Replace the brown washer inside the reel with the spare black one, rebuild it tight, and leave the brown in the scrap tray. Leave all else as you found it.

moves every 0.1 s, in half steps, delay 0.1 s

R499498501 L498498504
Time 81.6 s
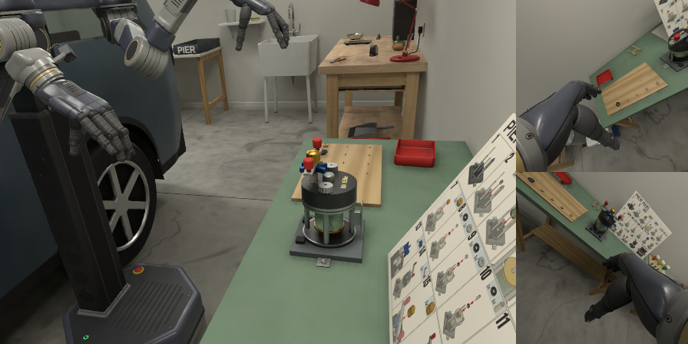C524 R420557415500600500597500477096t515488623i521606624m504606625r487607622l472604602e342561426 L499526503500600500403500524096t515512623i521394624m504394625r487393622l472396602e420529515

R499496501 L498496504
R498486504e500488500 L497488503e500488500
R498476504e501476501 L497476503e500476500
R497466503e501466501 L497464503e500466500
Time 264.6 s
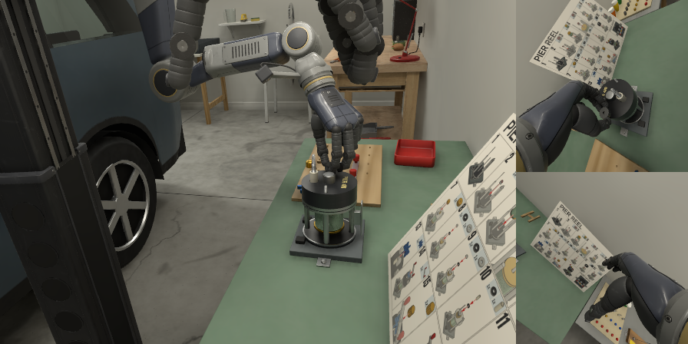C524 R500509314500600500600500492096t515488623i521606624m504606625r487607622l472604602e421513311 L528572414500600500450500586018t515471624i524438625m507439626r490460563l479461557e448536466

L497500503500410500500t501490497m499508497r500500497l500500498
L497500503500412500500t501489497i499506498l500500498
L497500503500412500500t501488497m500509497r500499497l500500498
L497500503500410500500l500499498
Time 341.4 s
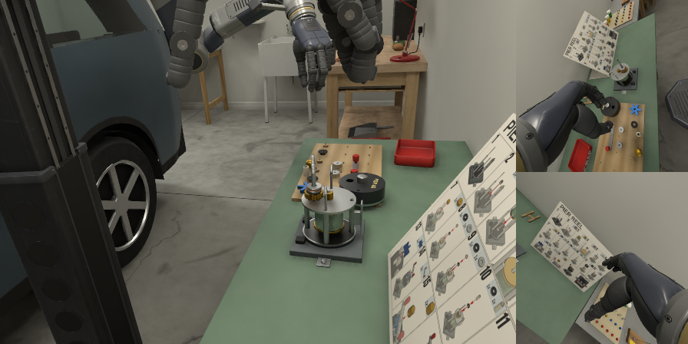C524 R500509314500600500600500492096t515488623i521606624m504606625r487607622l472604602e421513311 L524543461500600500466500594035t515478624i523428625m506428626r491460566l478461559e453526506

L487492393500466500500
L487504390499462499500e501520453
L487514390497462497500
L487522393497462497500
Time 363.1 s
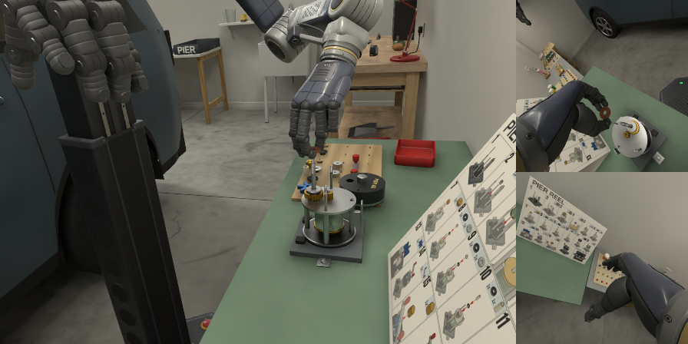C524 R464509320500600500589500454096t515488623i521606624m504606625r487607622l472604602e391513349 L518557398499600498562502578021t514472624i524435625m506436625r490459562l478460556e516521489

hold
L499492501
L500484506500498500500
L513472520500490500500t501495499
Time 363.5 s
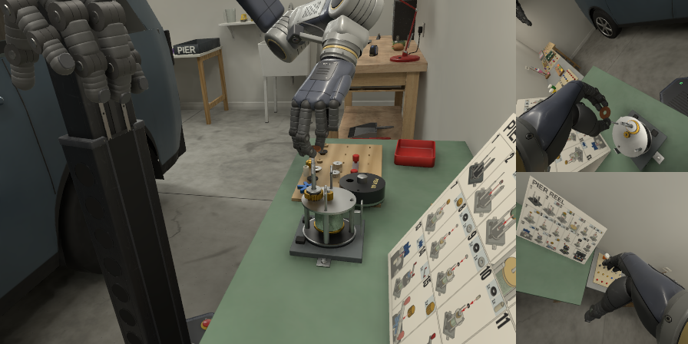C524 R464509320500600500589500454096t515488623i521606624m504606625r487607622l472604602e391513349 L518556398499600499562502578021t514472624i524435625m506436625r490459562l478460556e516521489

L528468537500480500500
L544478557500470500500
L555490569500464500500
L557498572500462500500
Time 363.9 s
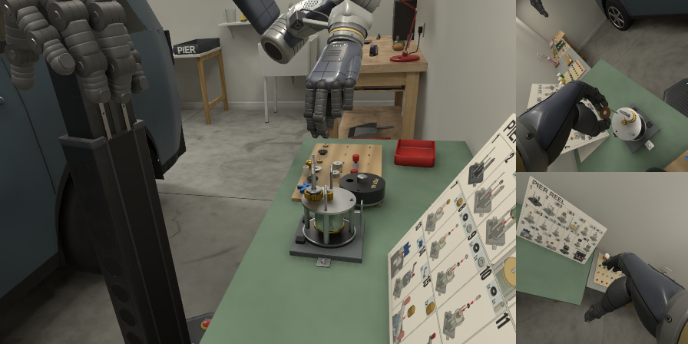C524 R464509320500600500589500454096t515488623i521606624m504606625r487607622l472604602e391513349 L525551407499600498547502588021t514472624i524435625m506436625r490459562l478460556e513522495

L557504569500462500500
L556508568500462500500e460514533
L553512565500464500500e462512529
L552514563500464500500
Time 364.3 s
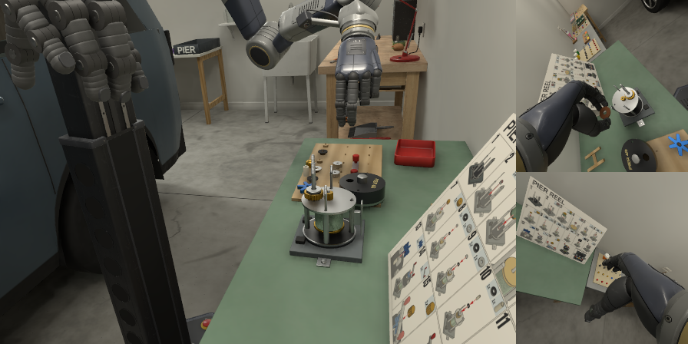C524 R464509320500600500589500454096t515488623i521606624m504606625r487607622l472604602e391513349 L538552422499600498520503598021t514472624i524435625m506436625r490459562l478460556e503527504

L551514565501462499500
L549514563501462499500
L549516561500462500500
L549518561500462500500
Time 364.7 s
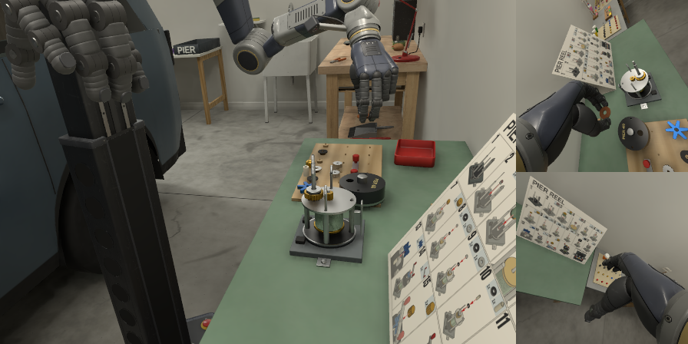C524 R464509320500600500589500454096t515488623i521606624m504606625r487607622l472604602e391513349 L550555435500600498492502600021t514472624i524435625m506436625r490459562l478460556e494530507

L548518559501462499500
L548518559501462499500
L548520559500462500500e484504503
L548522559500462500500e488502505
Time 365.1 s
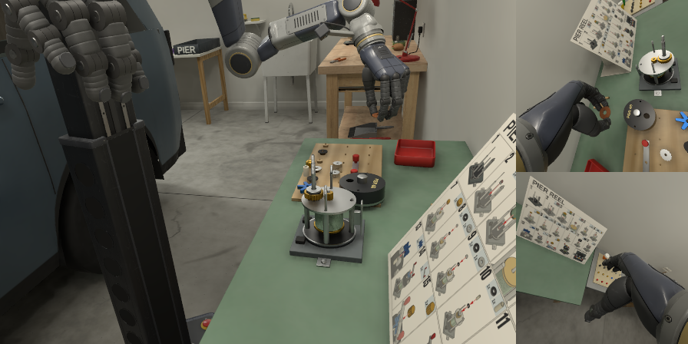C524 R464509320500600500589500454096t515488623i521606624m504606625r487607622l472604602e391513349 L560559448501600498464502593021t514472624i524435625m506436625r490459562l478460556e488532506

L545522559501462499500
L547522558501462499500
L547524558500462500500
L547526558500462500500
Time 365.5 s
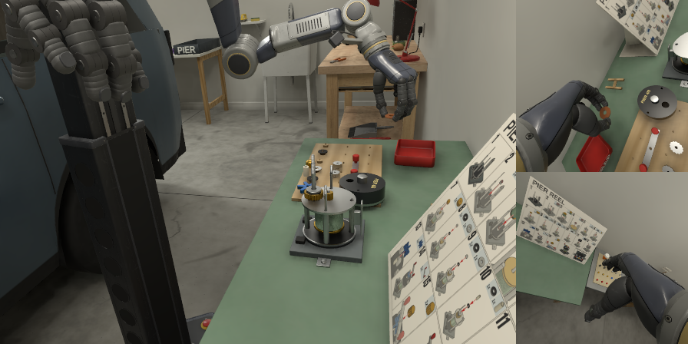C524 R464509320500600500589500454096t515488623i521606624m504606625r487607622l472604602e391513349 L571565460501600498438502579021t514472624i524435625m506436625r490459562l478460556e486532506

L548528559501462499500
L548530559501462499500
L547532558499464499500
L547534558499462499500
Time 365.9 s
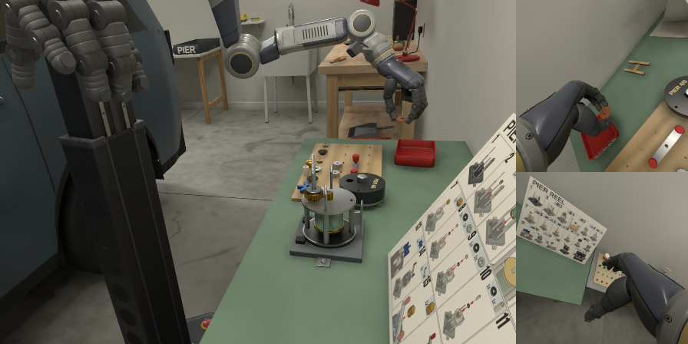C524 R464509320500600500589500454096t515488623i521606624m504606625r487607622l472604602e391513349 L582571473501600499418502558021t514472624i524435625m506436625r490459562l478460556e487532507

L548538559501462499500e518492511
L548544559501462499500
L547550558501462499500
L540554550501466499500
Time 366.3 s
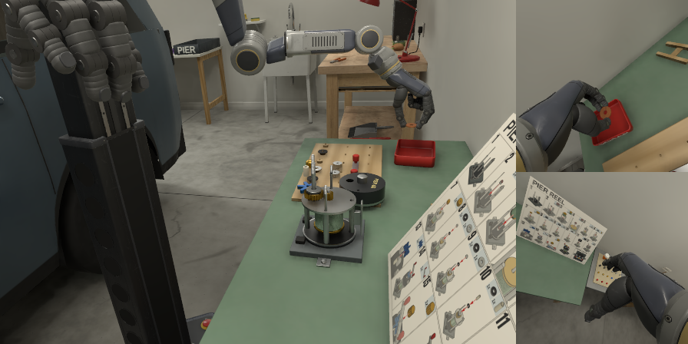C524 R464509321500600500589500454096t515488623i521606624m504606625r487607622l472604602e391513349 L593581485502600499405502532021t514471624i524435625m506437625r490459562l478460556e491530508

L532554541500470500500t502495499i499504499m501501500
L520550528499476499500
L509542513500482497500
L503526506501490499500
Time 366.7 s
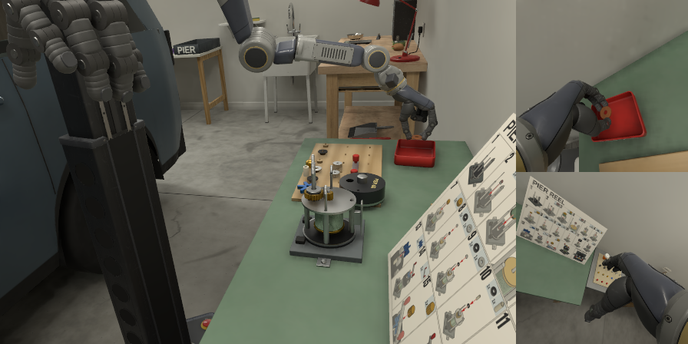C524 R464509321500600500589500454096t515488623i521606624m504606625r487607622l472604602e391513349 L600593493502600499401502510021t515471624i523435625m507437625r490459562l478460556e496529507

L499514501
hold
hold
hold
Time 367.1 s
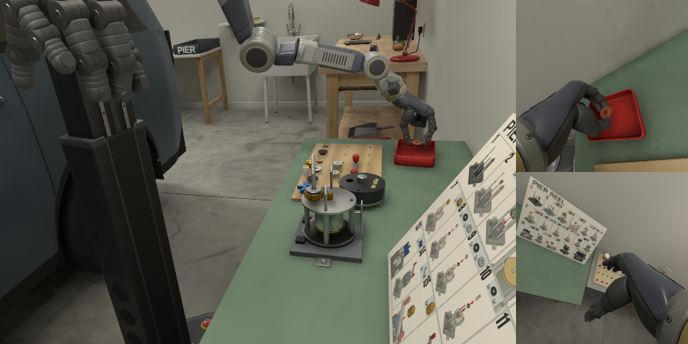C524 R464509321500600500589500454096t515488623i521606624m504606625r487607622l472604602e391513349 L600595493502600500400502509021t515472624i523435625m507437625r490459562l478460556e497529507

hold
hold
L497498500
hold
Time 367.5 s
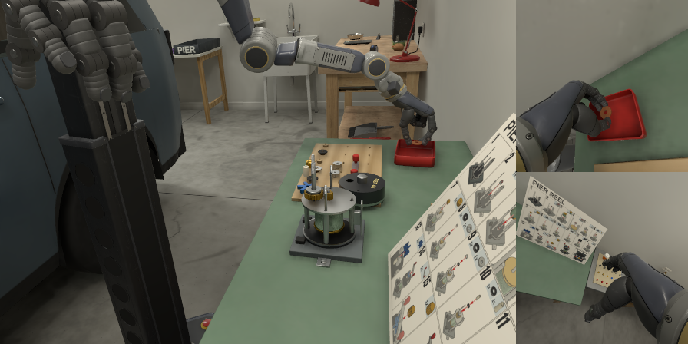C524 R464509321500600500589500454096t515488623i521606624m504606625r487607622l472604602e391513349 L600595493502600500400502509021t515472624i523435625m507437625r490459562l478460556e497529507

hold
hold
L503502503
L507506505
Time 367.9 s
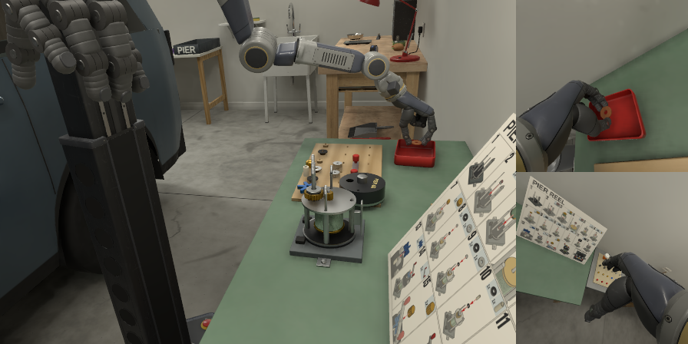C524 R464509321500600500589500454096t515488623i521606624m504606625r487607622l472604602e391513349 L600595493502600500400502509021t515471624i523435625m507437625r490459562l478460556e497529507

L507518505
L503530503
L499530501
L497522503
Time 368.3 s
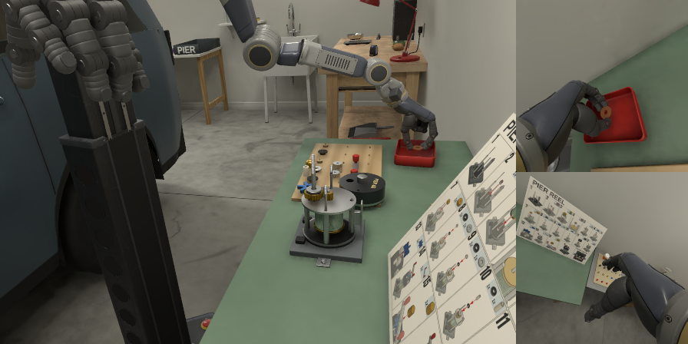C524 R464509321500600500589500454096t515488623i521606624m504606625r487607622l472604602e391513349 L601600494502600500400502509021t515471624i523435625m507437625r490459562l478460556e499528507

L497512500
hold
hold
L497498503
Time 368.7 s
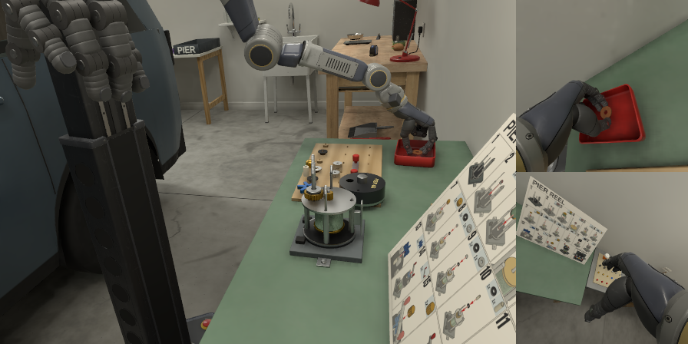C524 R464509321500600500589500454096t515488623i521606624m504606625r487607622l472604602e391513349 L601602493502600500400502509021t515471624i523435625m507437625r490459562l478460556e500528506

Lt500497499i500503499
L499500501t500499500i500501500
L500500500500498500500t500501500i500499500m500499500
Lt500502500i500498500m500497500
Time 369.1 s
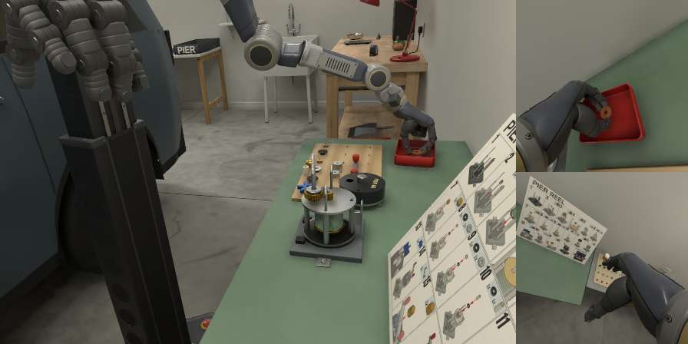C524 R464509321500600500589500454096t515488623i521606624m504606625r487607622l472604602e391513349 L601602494502600500400502509021t515472624i524435626m507437625r490459562l478460556e500528506

L499498501500500500500t500503500i500496500m500496500
L497490503t500503500m500496500
L497478503m500496500r500500501l500500501
L497466500r500500502l500501502
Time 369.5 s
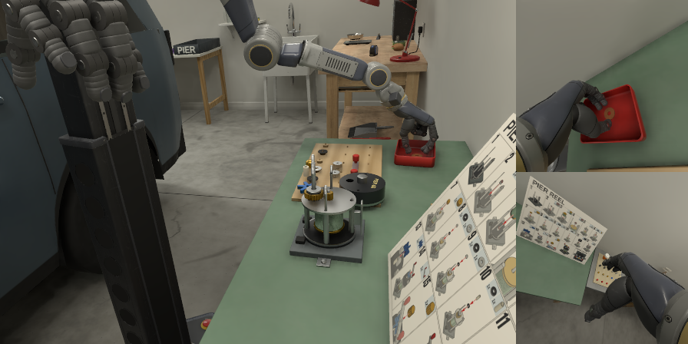C524 R464509321500600500589500454096t515488623i521606624m504606625r487607622l472604602e391513349 L601601494502600500400502509028t515475624i524431626m507433625r490459562l478460556e500528506

L497462500l501501503
L499468501r500500502l501501503
L499478501
Lr500501501
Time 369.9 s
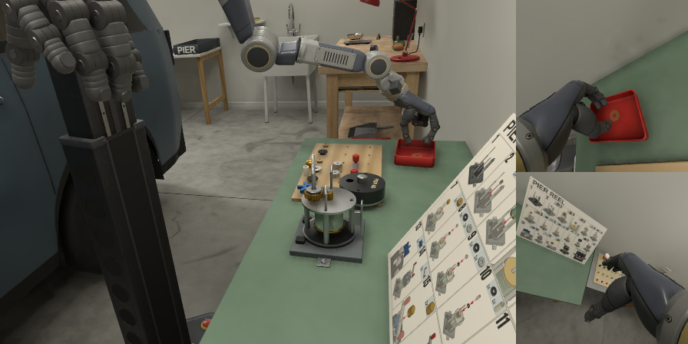C524 R464509321500600500589500454096t515488623i521606624m504606625r487607622l472604602e391513349 L601594494502600500400502509030t515476624i524430626m507431625r490459564l479461559e498529506

Lr500501501
Lr500501501
hold
B500499501
B500495509
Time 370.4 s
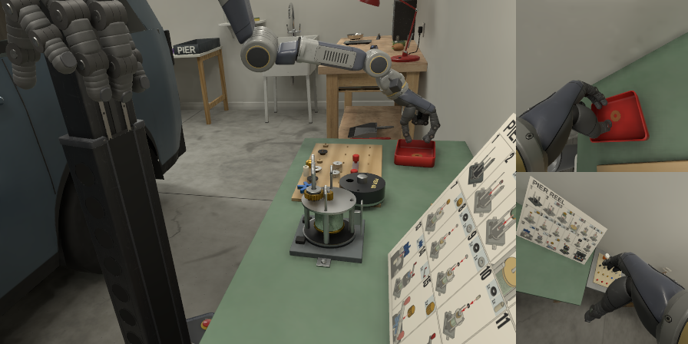C524 R464509321500600500589500454096t515488623i521606624m504606625r487607622l472604602e391513349 L601594494502600500400502508030t515476624i524430626m507431625r490460566l479461559e497529506

B499486523
B499476539
B499468553
B499462562
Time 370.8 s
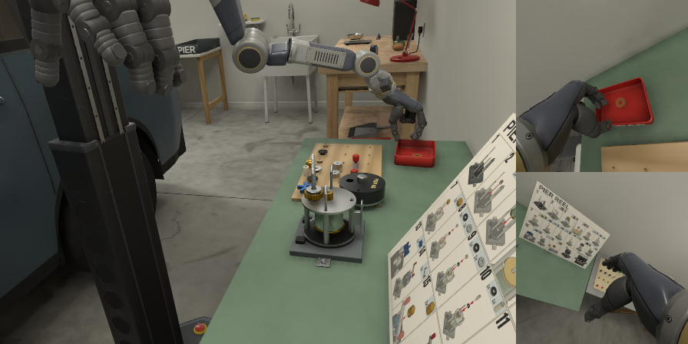C524 R472508319500600500592500461096t515488623i521606624m504606625r487607622l472604602e394513342 L593594503502600500400502500030t515476624i524430626m507431625r490460566l479461559e491529506

B499459567
B500458568
B500461564
B499467556
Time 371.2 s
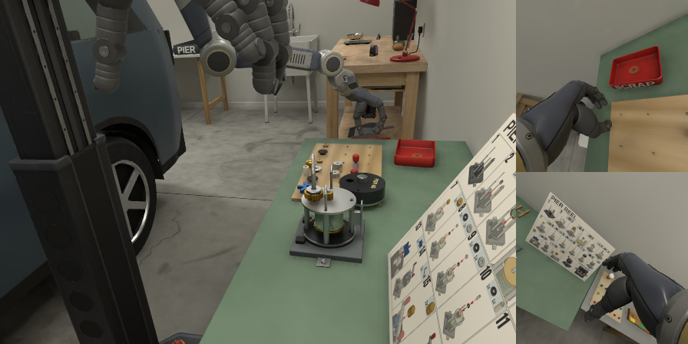C524 R489509313500600500598500481096t515488623i521606624m504606625r487607622l472604602e409513322 L571593518502600501402502480030t515476624i524430626m507431625r490460566l479461559e471529502

B499474544
B500483529
B500493512
hold
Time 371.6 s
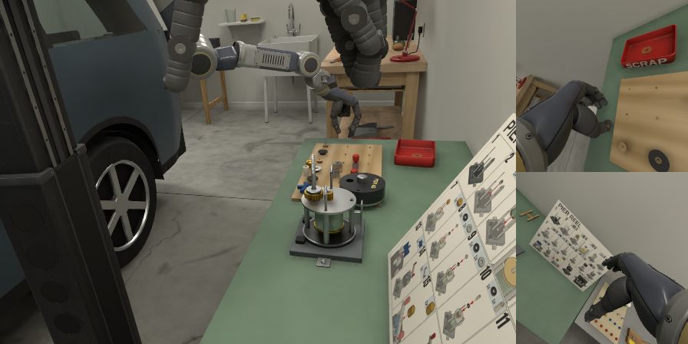C524 R501509312500600500600500492096t515488623i521606624m504606625r487607622l472604602e421513310 L557593525502600501405502469030t515476624i524430626m507431625r490460566l479461559e458529497

hold
hold
hold
hold
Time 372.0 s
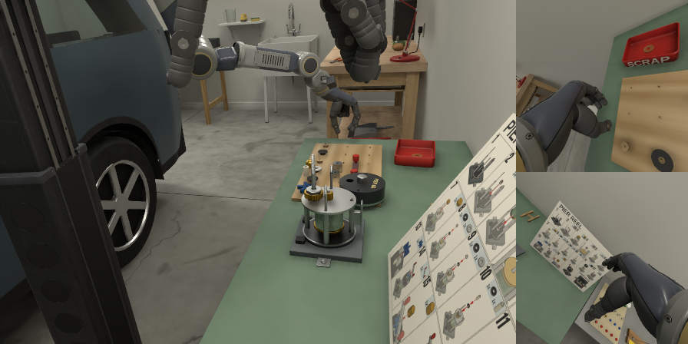C524 R500508313500600500600500492096t515488623i521606624m504606625r487607622l472604602e421513310 L558594526502600501405502469030t515476624i524430626m507431625r490460566l479461559e458529497

L495488494500498500500t500502500i500498500m499498500
L489480488500492500500
L474480475500486500500t500502500m500498500
L458484460500480500500
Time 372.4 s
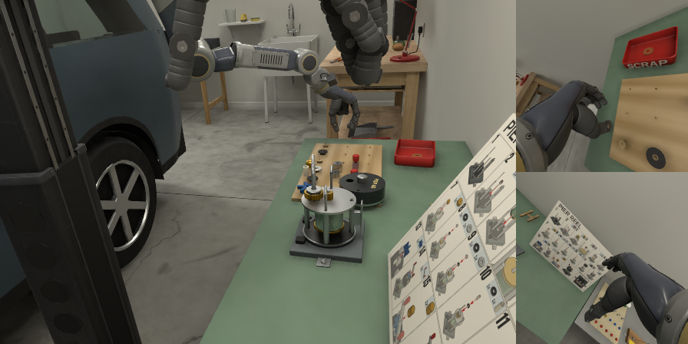C524 R500509312500600500600500492096t515488623i521606624m504606625r487607622l472604602e421513310 L556591523502600501406502465034t515477624i524429626m506429625r490460566l479461559e456530495

L445492445500472500500
L438502437500466500500
L442514439500468500500
L452522449500474500500
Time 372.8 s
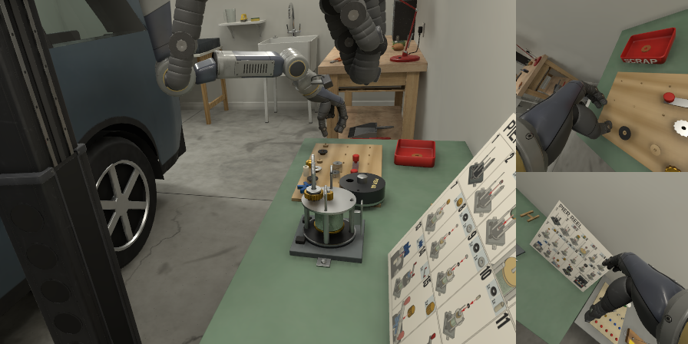C524 R500509313500600500600500492096t515488623i521606624m504606625r487607622l472604602e421513310 L544590511502600501416502446035t515478624i524429626m507428625r490460566l479461559e446535481

L466530466500482500500
L480532481500488500500
L492524494500492500500
L497514500
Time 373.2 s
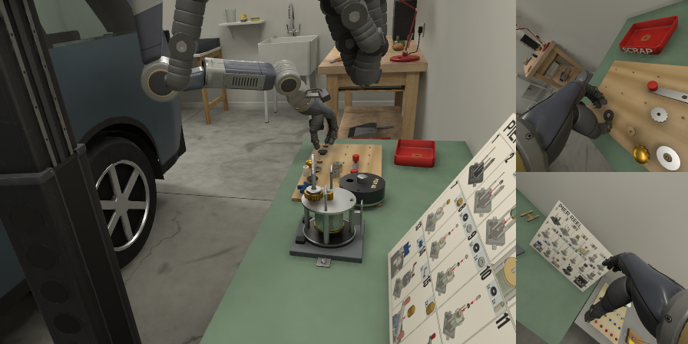C524 R500509312500600500600500492096t515488623i521606624m504606625r487607622l472604602e421513310 L538596505502600502424503435035t515478624i524429626m507428625r490460566l479461559e440536473

hold
L497500500
hold
hold
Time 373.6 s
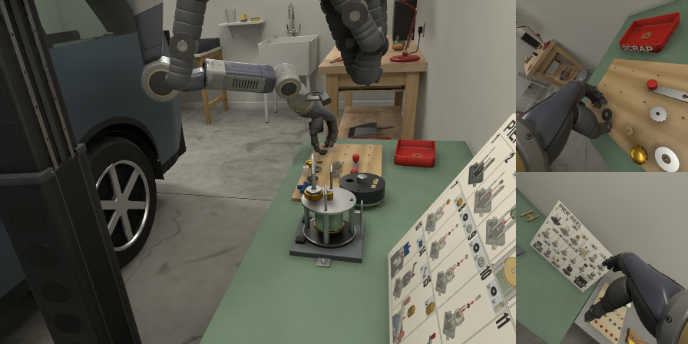C524 R500509312500600500600500492096t515488623i521606624m504606625r487607622l472604602e421513310 L538598504502600502424503435035t515478624i524429626m507428625r490460566l479461559e440536473

L498502507
L498506510499500501500
L498512510
L498516504
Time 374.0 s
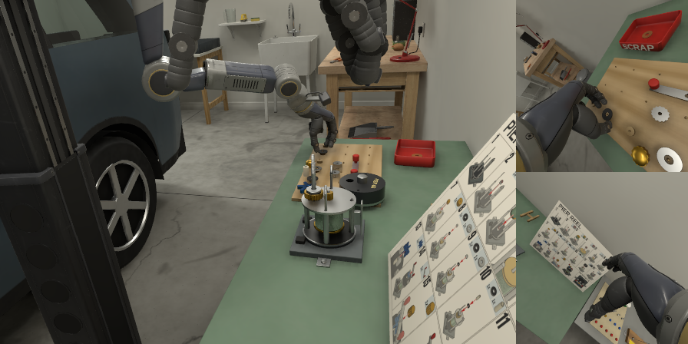C524 R500509312500600500600500492096t515488623i521606624m504606625r487607622l472604602e421513310 L538599506501600501424502434035t515478624i524429626m507428625r490460566l479461559e440536473

L499514501
L499512501
hold
L499502501
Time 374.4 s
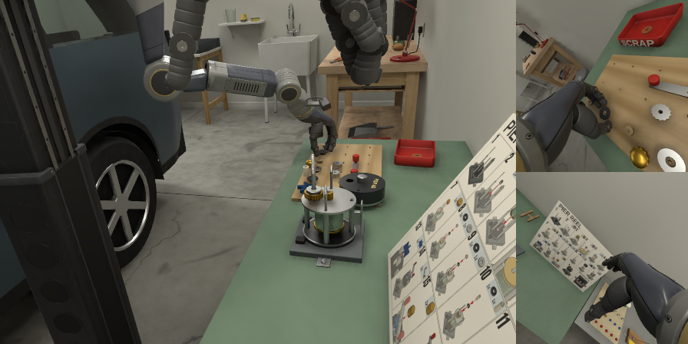C524 R500509312500600500600500492096t515488623i521606624m504606625r487607622l472604602e421513310 L538602506501600501424502435035t515478624i524429626m507428625r490460566l479461559e441536474

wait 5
Lt501501500
hold
hold
L499502501
hold
L499502501
Lt501500501
hold
hold
L499502501t500495500i500505500m500504500
L499500501t500493500i500506500
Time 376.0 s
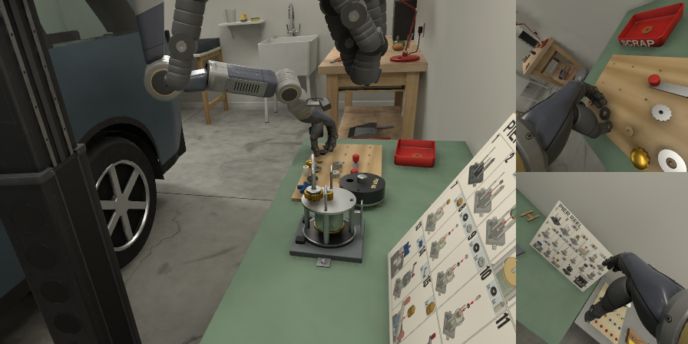C524 R500509312500600500600500492096t515488623i521606624m504606625r487607622l472604602e421513310 L538602506501600501424502435035t515479625i524429626m507428625r490460566l479461559e441536474

Li500506499m500505500
Lt500493499i500506499m500505500
L497500503t500493499i500505500m500505500
Lt500494499m500505500
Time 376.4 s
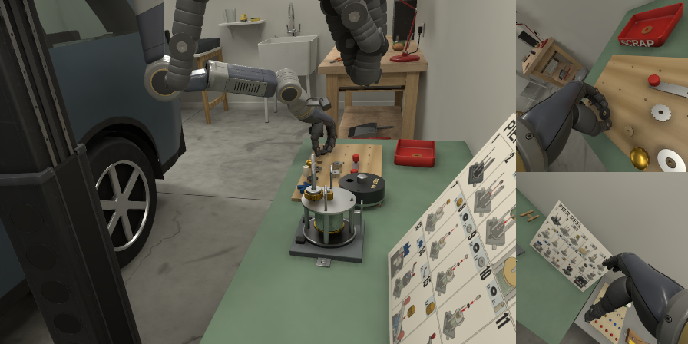C524 R500509312500600500600500492096t515488623i521606624m504606625r487607622l472604602e421513310 L538602506501600501424502435024t515474625i524436625m507434625r490460566l479461559e441536474

Lt500497499i500499500m500501500
Lt500496499i500500499m500501499r500500498l500500498
hold
Lr500500497l500500498
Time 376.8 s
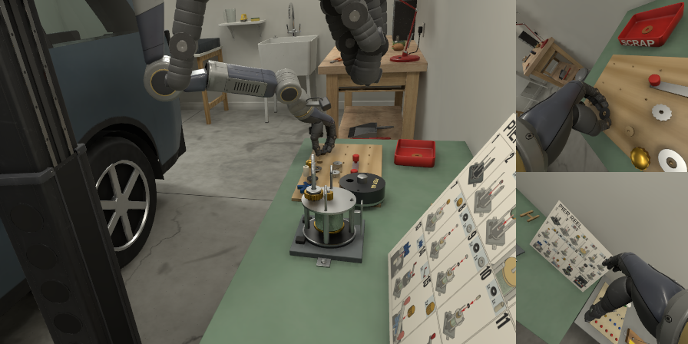C524 R500509312500600500600500492096t515488623i521606624m504606625r487607622l472604602e421513310 L538602506501600501424502435022t515472625i524436625m507434626r490460565l479461558e441536474

Lr500499498l500499498
hold
L499498501
L499488501
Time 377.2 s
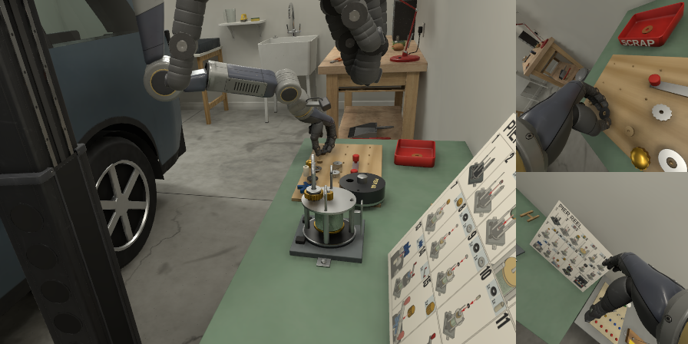C524 R500509312500600500600500492096t515488623i521606624m504606625r487607622l472604602e421513310 L538602506501600501424502435021t515472625i524436625m507434625r490459562l478460556e441536474

L499474499500502500500
L499452487500510500500
L500434473500518500500
L500426452500524500500
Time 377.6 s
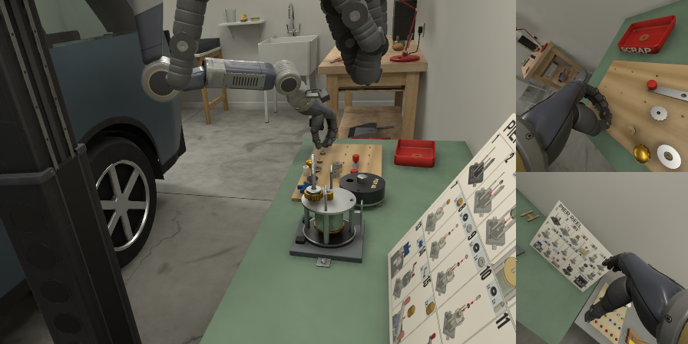C524 R500509313500600500600500492096t515488623i521606624m504606625r487607622l472604602e421513310 L538592503501600501420502440021t515472625i524436625m507434625r490459562l478460556e439536472

L502426431500528500500
L503434417500530500500
L503440411500532500500
L500446408499534501500
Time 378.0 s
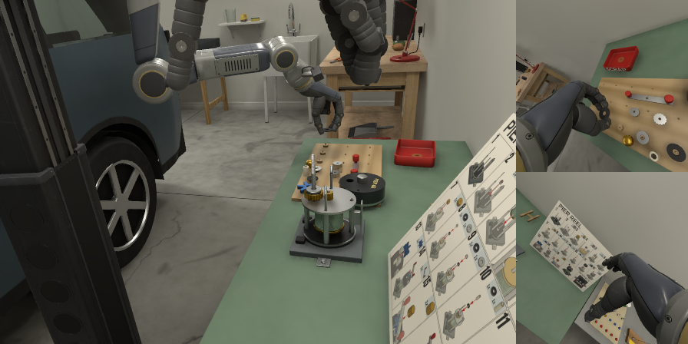C524 R500509312500600500600500492096t515488623i521606624m504606625r487607622l472604602e421513310 L539577486502600502409502459021t515472625i524436625m507434625r490459562l478460556e436536469

L499450406499534501500
L495454405500534500500
L491456403499536499500
L488460403499536499500
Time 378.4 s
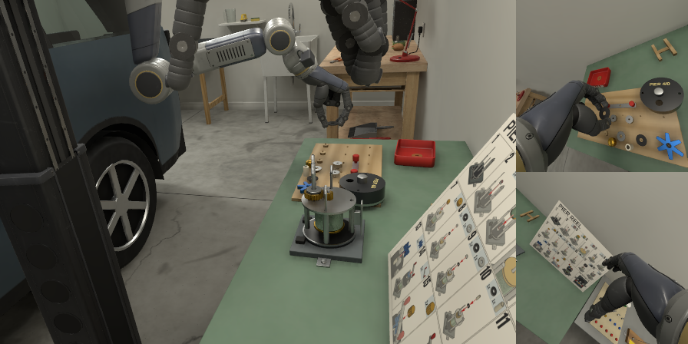C524 R500509312500600500600500492096t515488623i521606624m504606625r487607622l472604602e421513310 L538568467502600501402502481021t515472625i524436625m507434625r490459562l478460556e436536469

L484464401500536500500
L478466401500534500500
L474468402499534501500
L469472404499534501500
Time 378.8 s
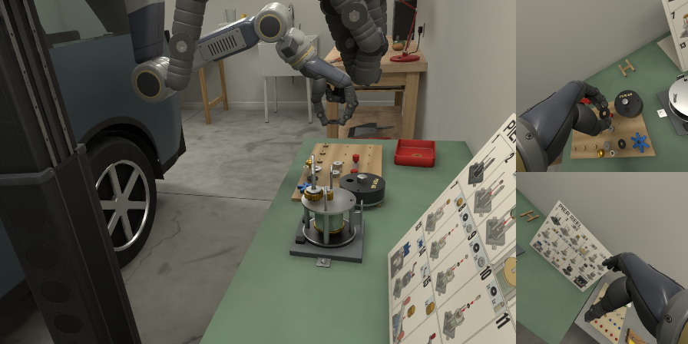C524 R500509312500600500600500492096t515488623i521606624m504606625r487607622l472604602e421513310 L535560445502600501400502508021t515472625i524436625m507434625r490459562l478460556e438536471

L465474405500534500500e524498521
L458478403497534500500e529498520
L456484407497532500500
L456492410499530501500
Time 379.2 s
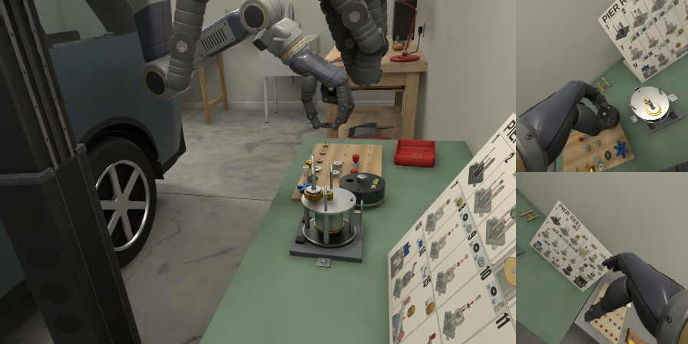C524 R500509312500600500600500492096t515488623i521606624m504606625r487607622l472604602e421513310 L527555424502600500406502533021t515472625i524436625m507434625r490459562l478460556e443536475

L460502417500526500500
L469518439500520500500
L478528461497514500500
L487526482497508500500
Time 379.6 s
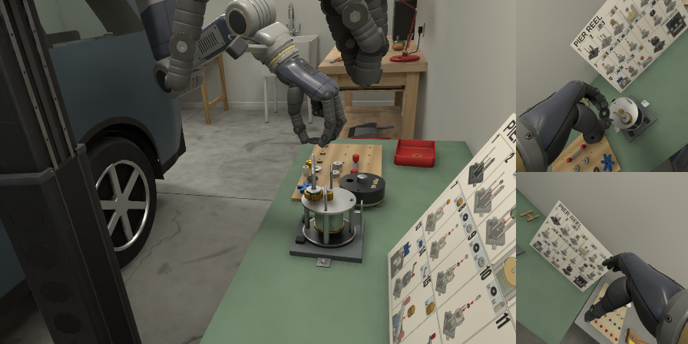C524 R500509312500600500600500492096t515488623i521606624m504606625r487607622l472604602e421513310 L519557407502600500413502549021t515472625i524436625m507434625r490459562l478460556e449536476

L494518497
L498510504
hold
hold
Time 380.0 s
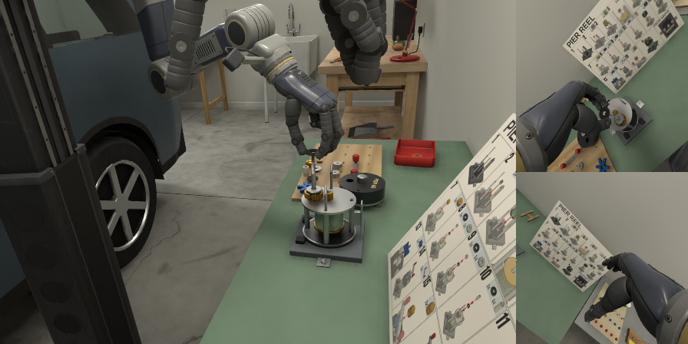C524 R500509312500600500600500492096t515488623i521606624m504606625r487607622l472604602e421513310 L518561406502600499414502551021t515472625i524436625m507434625r490459562l478460556e446536475

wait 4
L497498503
hold
hold
L499502501
L499506501
